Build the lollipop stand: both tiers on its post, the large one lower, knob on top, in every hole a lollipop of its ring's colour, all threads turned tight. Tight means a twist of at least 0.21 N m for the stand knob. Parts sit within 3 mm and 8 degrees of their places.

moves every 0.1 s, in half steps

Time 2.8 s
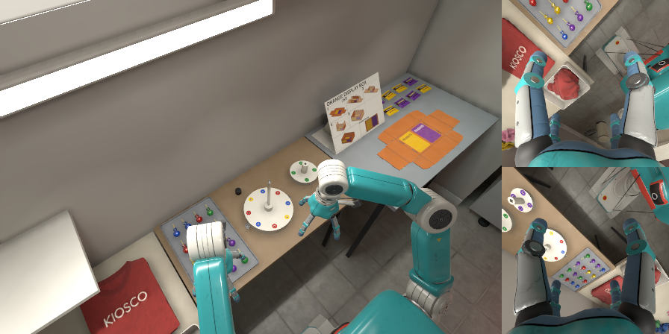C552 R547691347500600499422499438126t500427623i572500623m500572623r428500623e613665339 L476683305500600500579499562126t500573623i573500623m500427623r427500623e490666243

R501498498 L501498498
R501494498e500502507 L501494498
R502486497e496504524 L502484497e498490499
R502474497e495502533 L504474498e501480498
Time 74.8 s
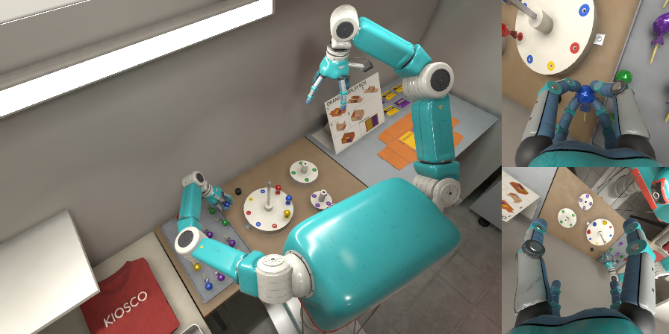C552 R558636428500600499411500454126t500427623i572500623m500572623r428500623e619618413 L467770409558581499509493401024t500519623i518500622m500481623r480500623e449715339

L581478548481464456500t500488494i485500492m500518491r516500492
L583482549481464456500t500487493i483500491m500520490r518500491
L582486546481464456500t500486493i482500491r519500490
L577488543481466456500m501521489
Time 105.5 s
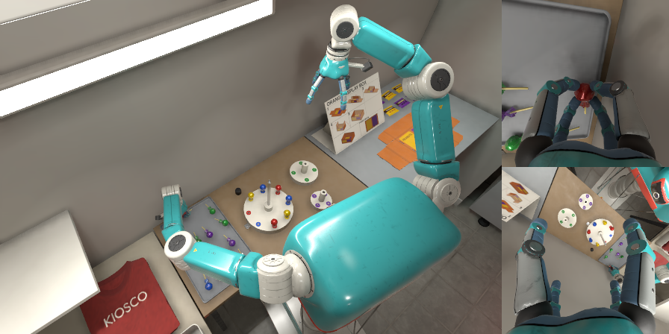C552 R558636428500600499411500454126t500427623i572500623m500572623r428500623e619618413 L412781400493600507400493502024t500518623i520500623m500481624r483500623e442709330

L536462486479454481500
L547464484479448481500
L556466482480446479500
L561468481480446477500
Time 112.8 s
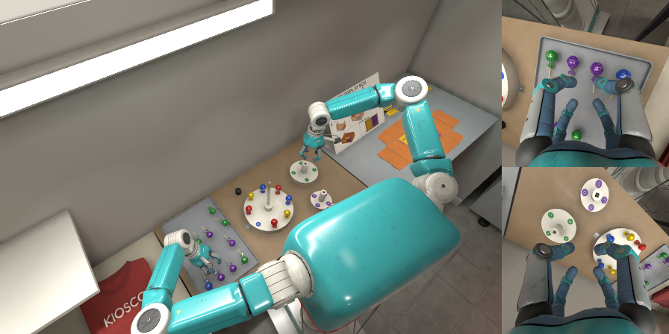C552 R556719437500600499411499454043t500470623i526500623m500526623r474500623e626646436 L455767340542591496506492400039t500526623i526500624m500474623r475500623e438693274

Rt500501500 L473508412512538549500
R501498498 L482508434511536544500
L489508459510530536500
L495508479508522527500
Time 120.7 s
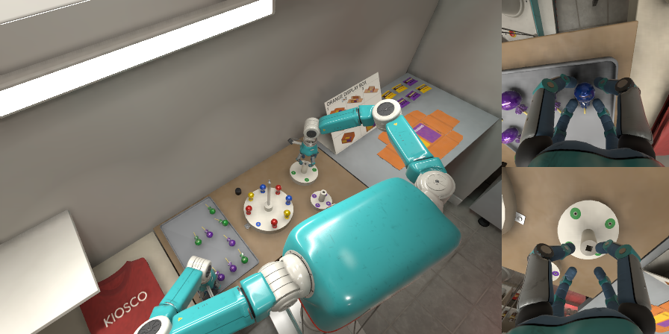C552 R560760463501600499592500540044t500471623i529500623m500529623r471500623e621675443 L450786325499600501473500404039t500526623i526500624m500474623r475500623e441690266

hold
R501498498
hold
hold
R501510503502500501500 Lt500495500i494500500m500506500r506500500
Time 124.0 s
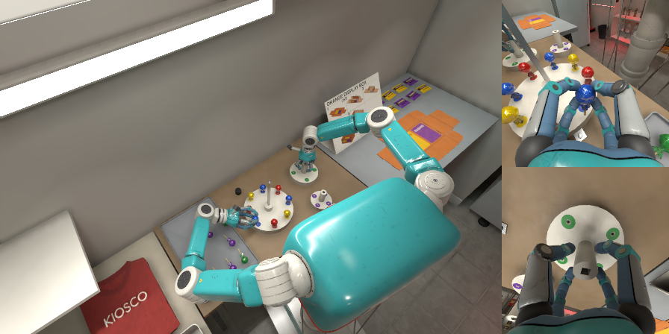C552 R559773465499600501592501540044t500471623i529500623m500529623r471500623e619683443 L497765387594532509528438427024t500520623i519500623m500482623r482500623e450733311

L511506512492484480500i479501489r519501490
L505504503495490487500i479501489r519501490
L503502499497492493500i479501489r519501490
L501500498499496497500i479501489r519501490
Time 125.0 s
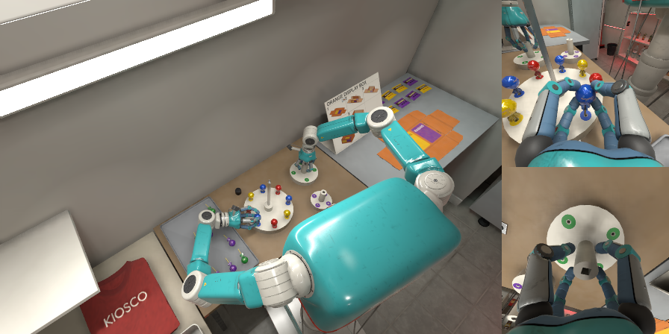C552 R559773465499600501592501540044t500471623i529500623m500529623r471500623e619684443 L499766389596521518528431433024t500520623i519500623m500482623r482500623e453737309

L502500497501500498500i480502490r519502490
L503504495501500496500i480502490r519502490
L502508497i480502490r519502490
L501508498i480502490r519502490
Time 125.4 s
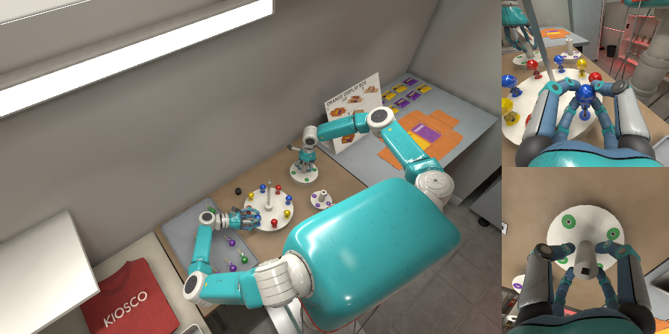C552 R559773465499600501592501540044t500471623i529500623m500529623r471500623e619684443 L499767388597519518526430433024t500520623i519500623m500482623r482500623e454738309

L501508498i480502490r519502490
L501508498i480502490r519502490
L501508498i480502490r519502490
L501508498i480502490r519502490
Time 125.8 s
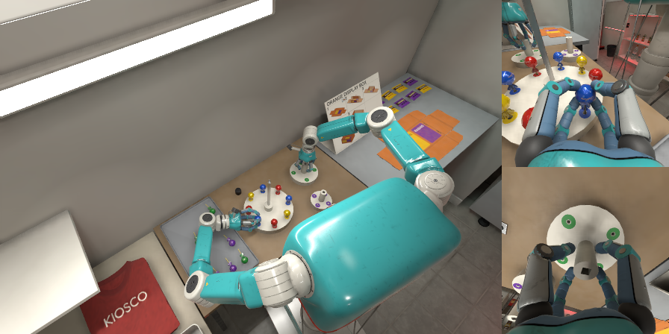C552 R559773465499600501592501540044t500471623i529500623m500529623r471500623e619683443 L499770388597519518526430433024t500520623i519500623m500482623r482500623e454739310

L499508497i480502490r519502490
L499508497i480502490r519502490
L501508498i480502490r519502490
L501508498i480502490r519502490
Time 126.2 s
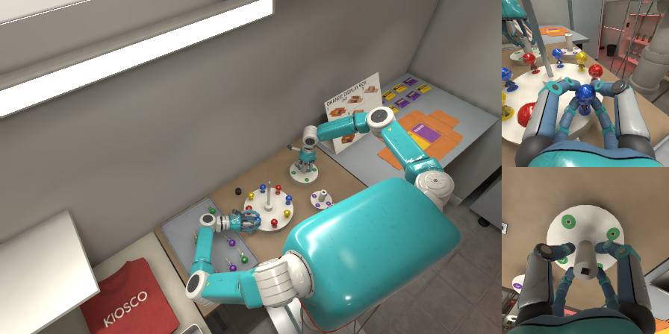C552 R559773465499600501592501540044t500471623i529500623m500529623r471500623e619683443 L499772388597519518526430433024t500520623i519500623m500482623r482500623e455739310

L501506498i480503490r519503490
Li480503490r519503490
Lt500486493i480503490r519503490
Li480503489r519503490
Li480503489r519503490
Li480503489r519503490
Rt500504500i495500500m500495500r505500500 Lt500489495i484502493m500515493r515502493
Rt500505500i494500500m500494500r506500500 L498498499t500496499i494501498m500505498r505501498
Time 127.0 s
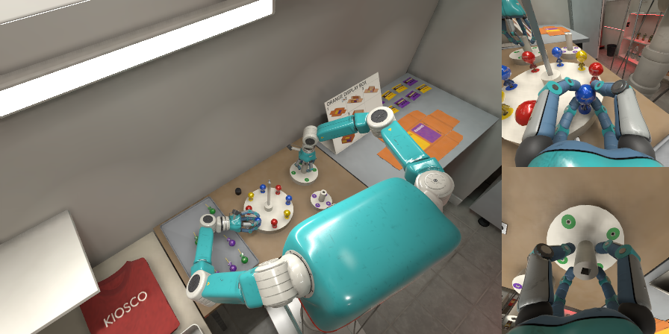C552 R559773465499600501592501540044t500471623i529500623m500529623r471500623e619683443 L499773388597519518526430433024t500520623i519500623m500482623r482500623e456740310

Lt500501500i501500500m500499500r499500500
Rt500505501i494500500m500494500r506500500 L497496498501502503500t500502500i502500500m500498500r498500500
Rt500505500i494500500m500494500r506500500 L495494497501502506500t500503500i503500500m500497500r497500500
Rt500505500i494500500m500494500r506500500 L491492496503504509500t500504500i504500500m500496500r496500500
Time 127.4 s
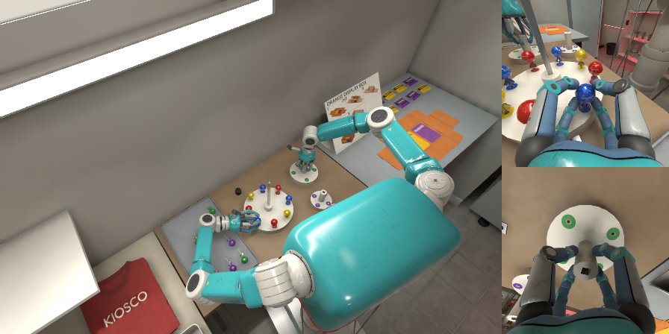C552 R559773465499600501592501540032t500477623i522500624m500523624r478500624e619684443 L498773388596520517526431433028t500522623i521500624m500480624r480500623e455739311

Rt500506499i499500499m500499499r501500499 L485492494504504515500t500504500i504500500m500494500r495500500e479478498
Rt500506498i490500496m500490496r510500496 L480490491505506521500t500502500m500495500
Rt500512494i482500490m500481490r518500490 L475490488506508526500m500497500
Rt500516491i475500486m500474486r525500486 L467490485508510532500
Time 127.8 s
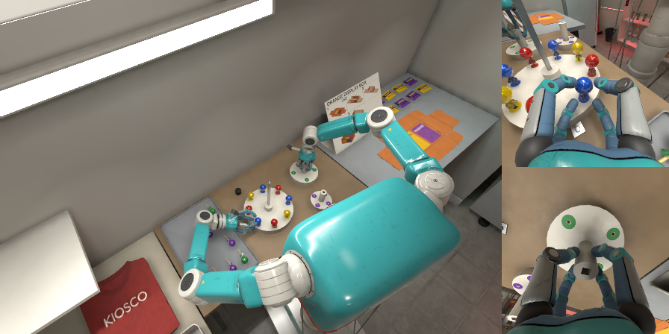C552 R559773465499600501592501540028t500480623i520500623m500521624r480500623e619684443 L494772386593534514533438429037t500525623i525500624m500474623r475500623e450733310

R501496498i476500487r524500487 L461490483509512537500
R501490498r523500488 L452490485510514546500
R499482497 L445490489511514551500
R498466496502502501500 L442488497515516553500
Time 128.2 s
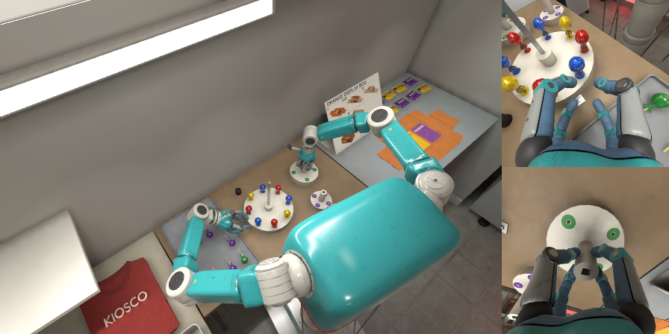C552 R559772465499600501592501540026t500481623i520500623m500521623r480500623e619683443 L485771384581559509542454422037t500525623i526500624m500474623r474500623e443723308

R494446494500504500500 L439486505514518555500
R486414485500506500500 L441486513514518555500
R475390476499508502500 L443488520514518555500
R467382463499510502500e495426489 L449490521515518556500
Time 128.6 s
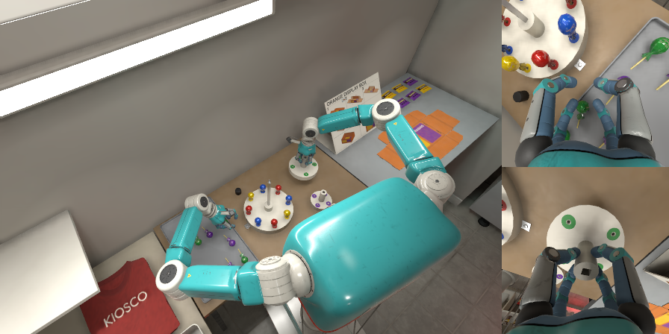C552 R556755462498600501593502536026t500481623i520500623m500521623r480500623e620673443 L469770386547588508544485412037t500525623i526500624m500474623r474500623e439713310

R463386458499510502500 L458494520515518553500
R455390453499508502500 L471500514512516547500
R451394448499508502500 L484502509511512537500
R447400443499508502500t500513493i476501487m500476487r521501489 L494502506508508524500
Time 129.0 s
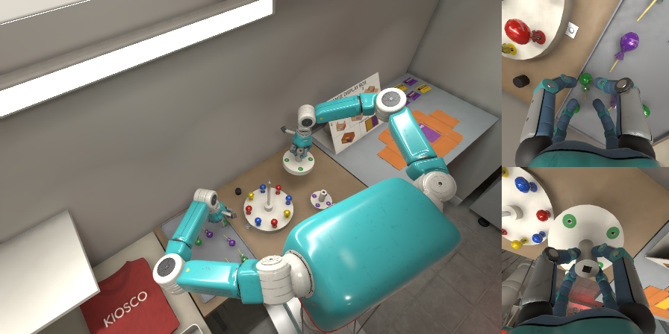C552 R546732452497600500596503529026t500482622i521500623m500521623r481500623e616659439 L461770390515598513535508407037t500525623i526500624m500474623r474500623e437709313

R444404436499508502500 L499500502504504515500
R439412430500508500500i476501487r521501489 L503500499502502508500
R437420426501508498500i476501487m501475487r521501489 L501500498
R434428419501508498500i476502487m501475487r521502489e438460456 L501500498502500501500
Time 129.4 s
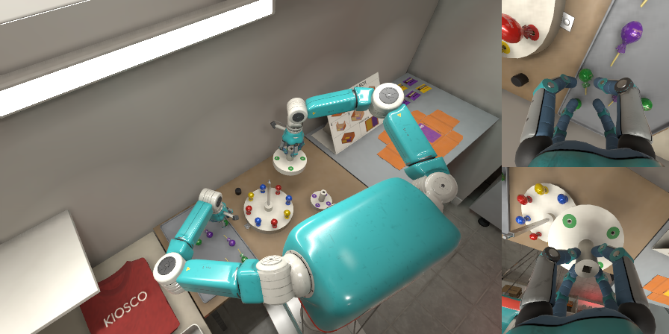C552 R533713437497600500597503524026t500482622i521500623m500521623r481500623e606650433 L461771391508599515532512406037t500525623i526500624m500474623r474500623e437709313

R432436415500508500500i476502487m501475487r521502489e434466451
R431452410501510498500i476502487m501475487r521502489e429476445
R431470410501510498500i476502487m501475487r521502489e425488442
R443492423501508498500i476502487m501475487r521502489
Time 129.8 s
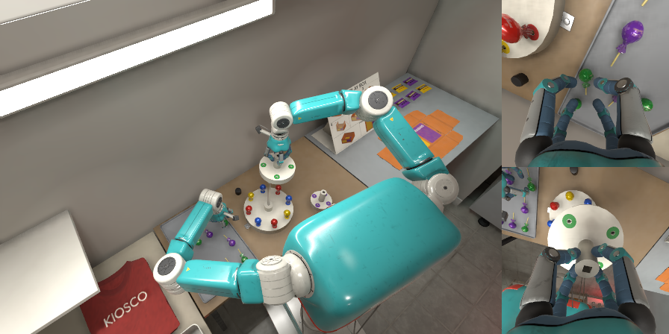C552 R518703418498600500599502517026t500482622i521500623m500521623r481500623e591644421 L461771391508598516532512406037t500525623i526500624m500474623r474500623e438709313

R459510443501508498500i476502487m501475487r521502489
R480516469i476502487m501475487r521502489 L501496498
R493512488502504501500i476502487m501475486r521502489
R499506497i476503487m502475486r521503489
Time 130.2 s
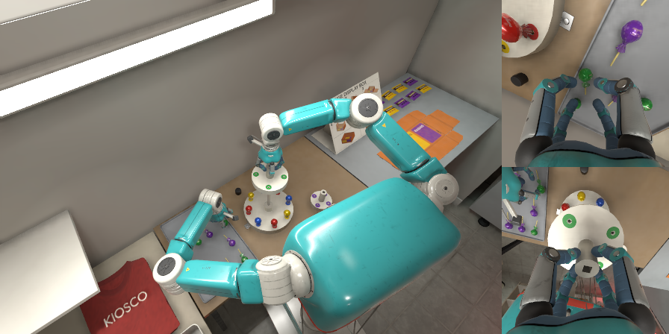C552 R512706410499600501599501512026t500482622i521500623m500521623r481500623e584646416 L461771390508598516532512406037t500525623i526500624m500474623r474500623e437709313

R501502498i476503487m502475486r521503489
Ri476503487m502475486r521503489
Rt500513494i476503487m502475486r521503489
Ri476503487m502475486r521503489
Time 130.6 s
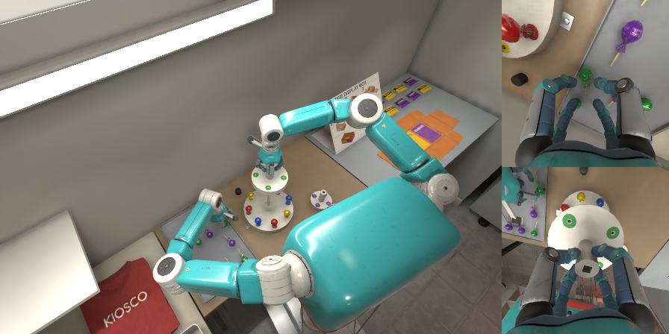C552 R512707410499600501599501512026t500482622i521500623m500521623r481500623e584646416 L461771390508598516532512406037t500525623i526500624m500474623r474500623e437709313

Ri476503487m502475486r521503489
Ri476503486m502475486r520503489
R499494497498500499500i476503486m502475486r520503489
R498494499i476503486m502475486r520503489
R498498499i476503486m502475486r520504489
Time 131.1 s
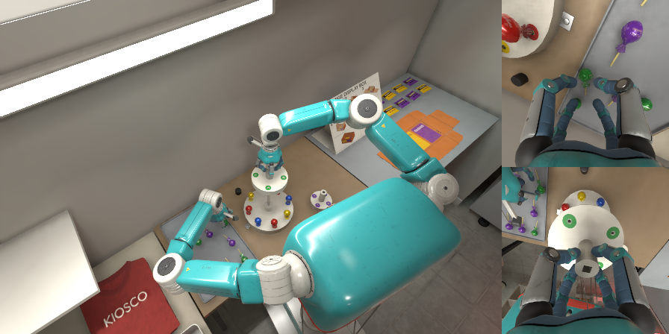C552 R511707410499600500599501512026t500482622i521500623m500521623r481500623e583646416 L461771390508598516532512406037t500525623i526500624m500474623r474500623e437709313

R501504498i476503487m502475486r520504490
R501506498i475504487m502475486r520504490
R501506498i475504487m503475486r520504490
R501506498i475504487m503475486r520504490
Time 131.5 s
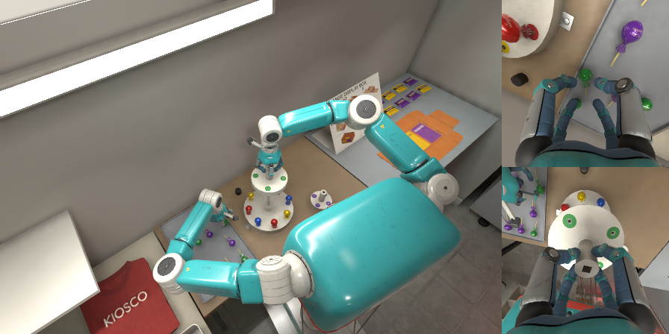C552 R511709410499600500599501512026t500482622i521500623m500521623r481500623e583647416 L461771390508598516532512406037t500525623i526500624m500474623r474500623e437709313

R501508498t500512494i475504487m503475486r520504490
R501508498i475504486m503475486r520504490
R501506498i475504486m503475486r520504490
R502506497i475504486m503475486r520504490
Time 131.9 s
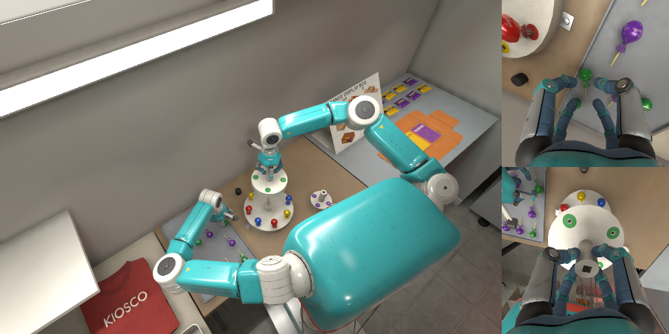C552 R511712410499600500599501512026t500482622i521500623m500521623r481500623e583648416 L461771391508598516532512406037t500525623i526500624m500474623r474500623e437709313

R502504497i475504486m503475486r520504490
R501500498i475504486m503475486r520504490
Ri475504486m503475486r520504490
R501496498i475504486m503475486r519504490
Ri475504486m503475485r519504490
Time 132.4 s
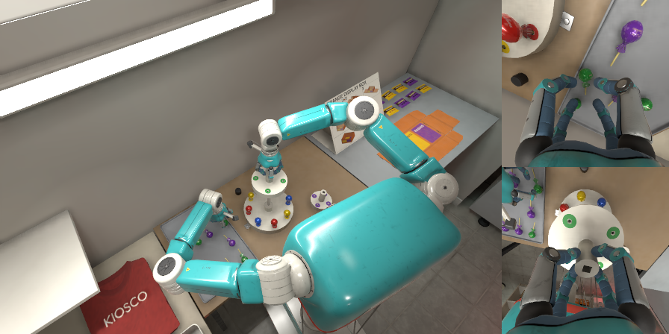C552 R511713410499600500599501512026t500482622i521500623m500521623r481500623e583649417 L461771390508598516532512406037t500525623i526500624m500474623r474500623e437709313

R501498498t501510495i477504487m503476487r517504491 L501500498
R501506498t501508496i480504489m503479489r514504493 L502514501
R501520498t501506497i482504491m503481491r512504495 L505532503499500502500
R501538498496500502500t501505498i483504492m503483492r510504496 L507546504
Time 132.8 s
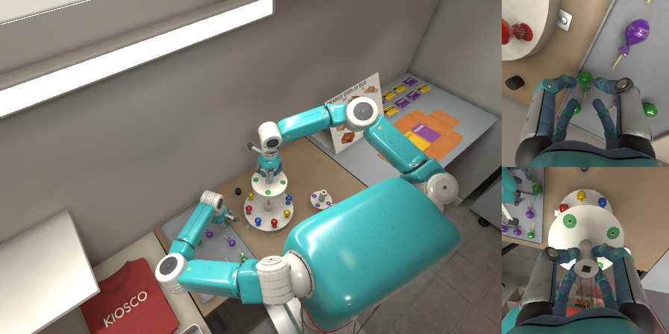C552 R511717410499600500599501512027t500481623i521500623m500521623r481500623e582650417 L461776391507599515532512406037t500525623i526500624m500474623r474500623e438711314

R503552499491500506500t501505498i484504492m503484492r509504496 L506550506
R503548502484500513500t501504499i485504494m503485493r508504497 L504542505
R503538502478500519500i486504494m503485494r508504497 L503530502
R504530501474500521500i486504494m503486494r508504497 L502516501500500500500
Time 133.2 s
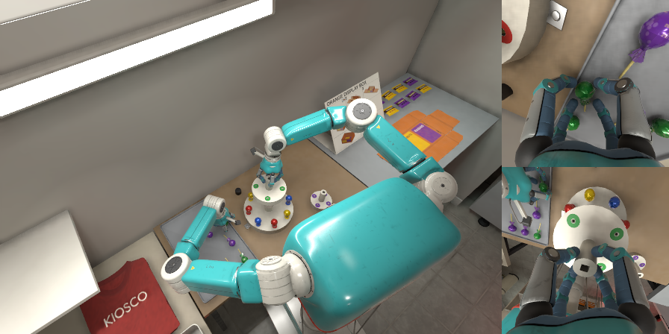C552 R511727410489598487599513511028t500480623i521500623m500521623r480500624e586658424 L462785392507599515532512406037t500525623i526500624m500474623r474500623e441717315

R504528501474500521500i487503494m503486494r508503497 L503506499
R503528502474500521500i487503494m503487494r508503496
R504528501474500521500i487503494m503487494r508503496
R504530501474500521500i488503495m503487495r508503497
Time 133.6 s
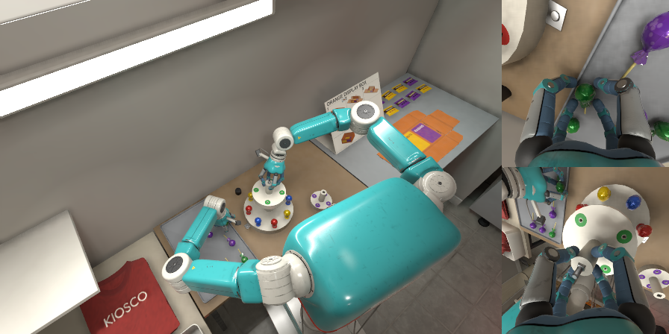C552 R512734411474591468595530507029t500479624i520500623m500520623r479500624e595668433 L462785392507599515532512406037t500525623i526500624m500474623r474500623e441717316

R503534499473500518500i488503495m503488495r509503496
R503540499475500519500i488503495m503488495r510503496
R503546499479500517500i488503496m503488495r510503496
R502554497486500510500i489503496m502488496r511503496
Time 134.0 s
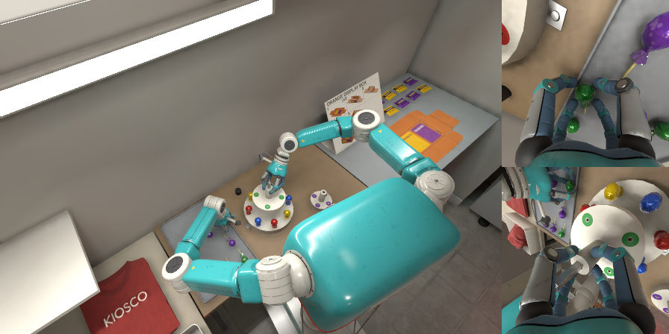C552 R512742412464582455591541502030t500477624i520500623m500521623r477500624e602682438 L462785392507599515532512406037t500525623i526500624m500474623r474500623e441717316

R499560494i489503496m502488496r511503496
R499554494i489503496m502488496r512503495
R500540493i489503496m502488496r512503495
R500526493i489502496m502488496r512503495
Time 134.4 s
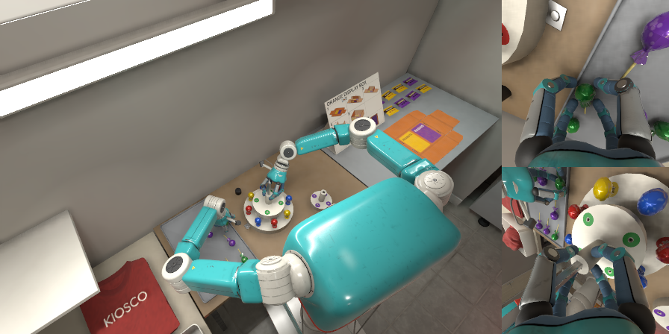C552 R512754412463581454591542501030t500477625i521500623m500521623r477500625e601691437 L462785392507599515532512406037t500525623i526500624m500474623r474500623e441717316

R499516494t500508496i489502496m502489495r513502494
R499516494i489502496m502489495r513502494
R499516494i490502497m502489496r514502494
R499514494i490502497m502489497r514502495
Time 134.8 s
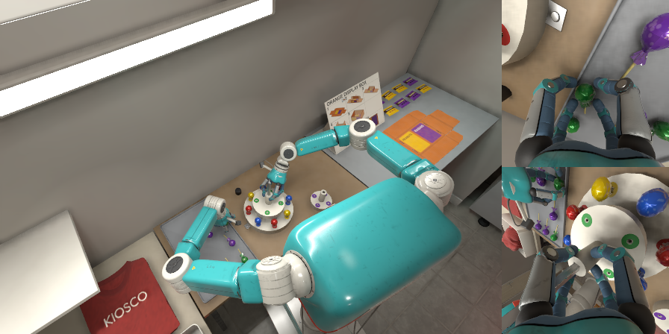C552 R512756412463580454590543501030t500477624i519500622m500520622r476500624e601692437 L462785392507599515532512406037t500525623i526500624m500474623r474500623e441717316

R500512493i490502497m501490497r515502494
Rt500509496i491502497m501490497r515502494
Ri491502498m501490497r515502494
Rt500510496i491502497m501490497r516502493
Ri492502497m501490497r516502493
Ri492502497m501490497r516502493
Ri492502497r516501493
Ri492501498r516501493 L498498499
Ri492501498r516501493
Ri493501498m500491498r516501493
L498498499
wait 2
Rt500506498i496501499m500496499r509501497 L500498500t500495500i493500500m500506500r505500500
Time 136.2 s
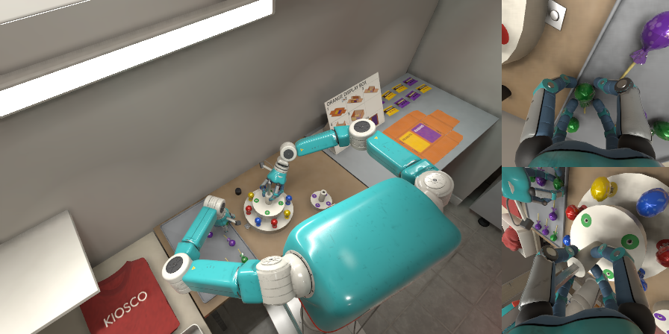C552 R512756412462580454590543501031t500477624i520500622m500521623r476500624e601692437 L462785392507599515532512406037t500525623i526500624m500474623r474500623e441717316

Rt500499500i499500500m500499500r501500500
R499508494t500498500i501500500m500501500r499500500 Lt500495500r505500500
R501504496t500497500i503500500m500503500r497500500 Lt500495500i493500499m500506500r505500500
R502496497500498500500t500496500i504500500m500504500r496500500 Lt500495500i493500499m500506500r505500500
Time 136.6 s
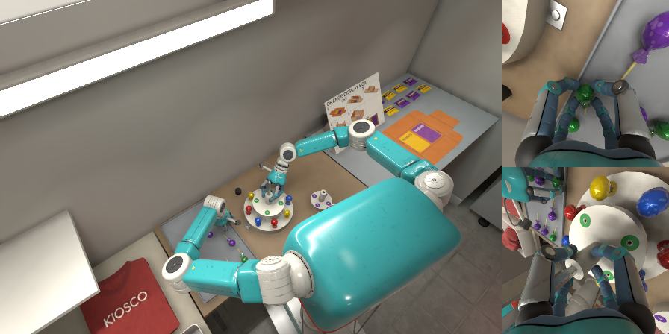C552 R512757412463580453591542501035t500475624i522500623m500523623r474500624e601693436 L462785393507599515532512406027t500520624i520500624m500479624r479500623e441717316

R503490499503498499500t500493500i509500500m500508500r492500499 Lt500500499i498500499m500501500r503500500
R504484505506496499500t500491499i514500500m500511500r491500499 Lt500494497i490500496m500509496r508500496
R508478513508494496500i511500500r493500499 Lt500489494i483500491m500516491r515500492
R519472522511494495500i506500500e503466507 Lt500485493i478500488m500521488r520500489
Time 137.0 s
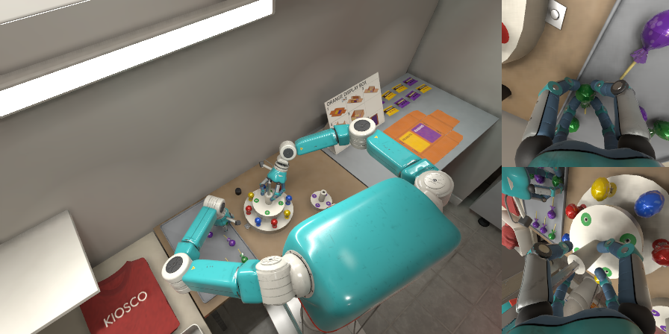C552 R513755413465582455591541505052t500466623i533500623m500532623r466500624e601690437 L462785392507599515532512406025t500519623i519500624m500481624r481500623e441717316

R530466535515492496500t500499500r499500500e513454509 L501496498e498494503
R549456550520488492500 L501488498498500496500t500490496i485500493m500514494r513500494
R568446563524486490500 L502476501496498488500
R586442558527484489500 L508458503493494478500
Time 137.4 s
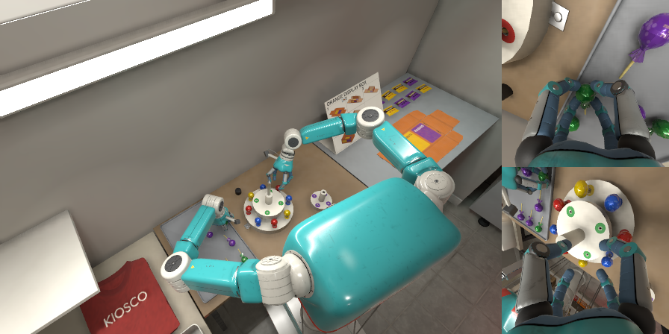C552 R523746424473590465592535518056t500465623i535500623m500534623r465500623e607678440 L462783393511598513533509406024t500519623i519500623m500481623r481500623e440715316

R597438546527482489500 L515440510489492471500m500514493
R601432529525478488500 L531420526484490460500
R604430517526476486500 L551406542482490452500
R603428505526474486500 L566408556481488449500
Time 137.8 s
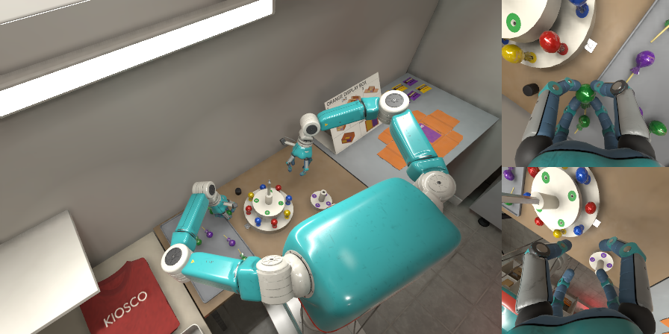C552 R546732432485597481590521538056t500465623i535500623m500534623r465500623e623662442 L469767398539592504539488409024t500519623i519500623m500481623r481500623e441712324

R599426497525474485500 L576418563481488449500
R582432493521476487500 L585432567481488449500
R562444494518480491500e541452482 L589444568483488450500t500488495i483500492m500516492r515500493
R541460496513486492500e527464485 L597460563483486447500t500487494i481500491m500518491r517500492
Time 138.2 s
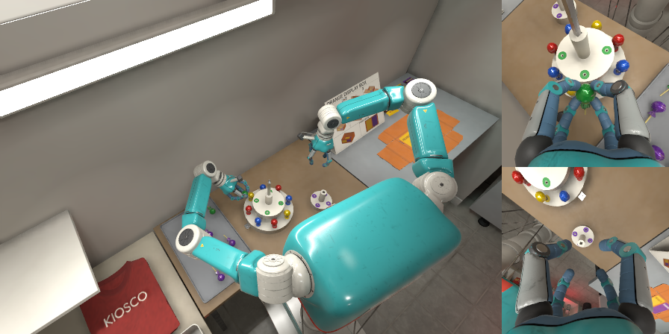C552 R564718431496600496583506555056t500465623i535500623m500534623r465500623e636650438 L488752413571571498537460416024t500519623i519500623m500481623r481500623e450714341

R526474498508492496500 L603476555482486444500t500486493i479500489m500520490r519500490
R514486497504496498500 L594494539484486446500
R507490497 L578506524486488452500
L554514510490490462500
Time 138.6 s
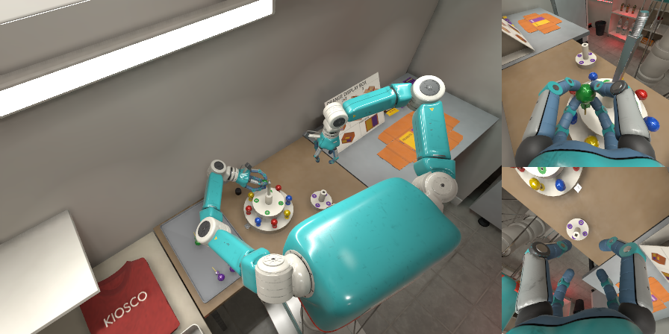C552 R568715431498600500581502559056t500465623i535500623m500534623r465500623e639647437 L508749422593537499524438426024t500519623i518500623m500481623r481500623e463723351

L531514501493492471500
L514512497495494482500
L506506499498498489500
L501502498499498494500
